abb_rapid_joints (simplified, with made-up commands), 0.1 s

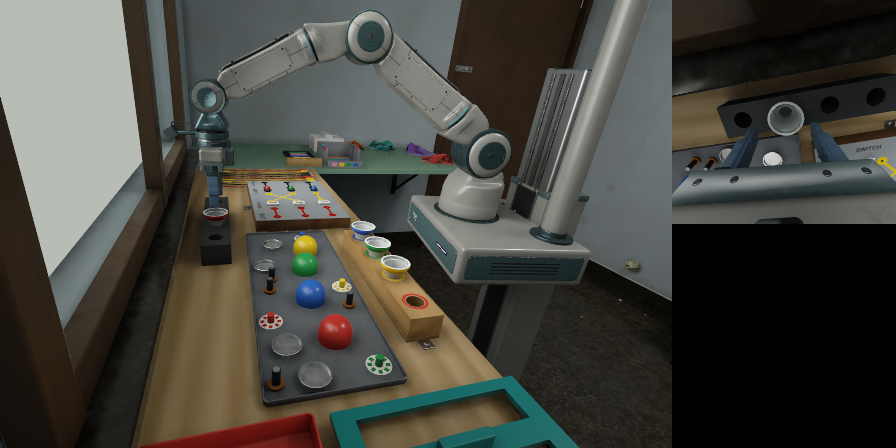R joints 1 50 2 70 -2 61 -3, 696 3 123, -1 0 -100, 9 -100 0, 70. Torso joints 497. Camera 525 828 408, -13 -91 -39, -99 11 8
MoveAbsJ [0.7,49.5,2.0,69.8,-2.1,61.1,-3.4], v10, fine, tool0;
g_MoveTo 69.8;
Set_torso [497.0];

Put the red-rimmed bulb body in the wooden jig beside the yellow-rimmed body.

MoveAbsJ [0.9,50.5,2.0,68.6,-2.1,61.0,-3.6], v80, fine, tool0;
